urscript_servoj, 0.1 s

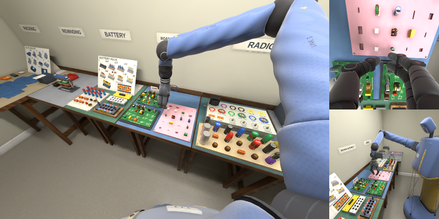R joints 115 27 -117 107 -68 17 15, 729 -89 913, -2 2 -100, -89 45 3, 17, tips 0 -21 177, 15 19 178, -15 19 178. Torso joints 602. Base. Head -7 43. Camera 139 -15 1423, 72 -9 -69, -12 -99 0
servoj([1.9990, 0.4707, -2.0410, 1.8750, -1.1908, 0.3051, 0.2670])
rq_move(226)
set_thumb([0.000, -0.021, 0.177])
set_index([0.015, 0.019, 0.178])
set_middle([-0.015, 0.019, 0.178])
set_torso([0.602])
set_base([0.000, 0.000, 0.0000])
set_head([-0.1246, 0.7497])

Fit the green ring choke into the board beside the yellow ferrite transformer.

servoj([2.0196, 0.5677, -2.0781, 1.9418, -1.1946, 0.2785, 0.2243])
set_torso([0.601])
set_base([0.000, 0.000, -0.0002])
set_head([-0.1227, 0.7497])
